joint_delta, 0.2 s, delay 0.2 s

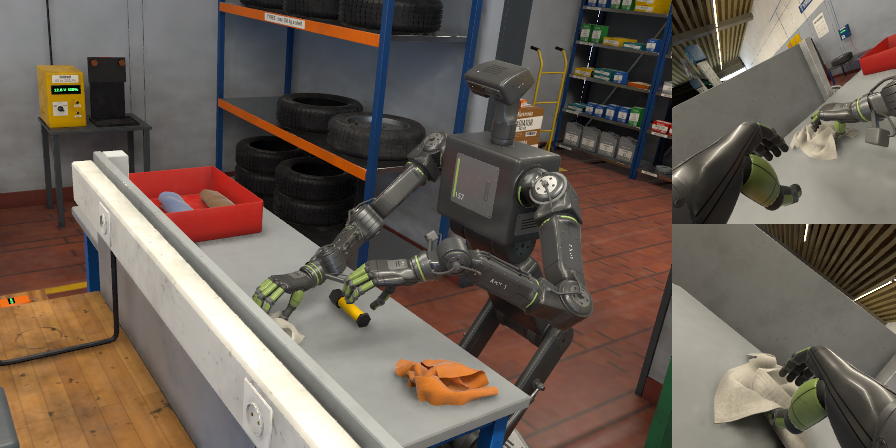R joints 49 4 -53 59 -21 -33 63, 715 16 889, 61 13 -79, 77 16 62, 45, tips 15 17 124, 21 77 125, 4 77 125, -13 78 122, -28 79 109. L joints 41 45 -29 99 64 -51 5, 590 198 1004, 30 -34 -89, -82 38 -42, 50, tips 15 -14 125, 21 -79 125, 4 -80 125, -12 -80 121, -28 -82 110. Torso joints 430. Base. Camera 1379 1242 1670, -52 -78 -36, -84 53 8

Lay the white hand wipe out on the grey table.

R495502500506497498501490t500506500i500495500m500496500r500494500l500495500 L500500500500500500500499t500500500i500499500m500500500r500500500l500499500 B500500500
